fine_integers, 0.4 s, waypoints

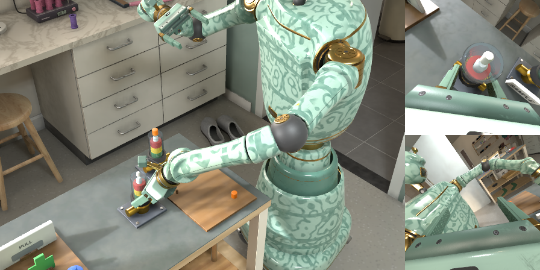R 387 -148 364, -33 94 -7, 87 28 -40, 110. L 680 182 62, 48 -46 -75, -68 -73 1, 59. Camera 939 1280 1141, -30 -73 -61, -92 38 -1
38692,-14751,36393,-12312,-11378,-6246,11000,67970,18171,6222,25257,-9857,9448,5872

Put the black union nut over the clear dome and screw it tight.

38652,-14843,36396,-12309,-11380,-6253,11000,68293,17993,6459,21794,-14385,8418,5535
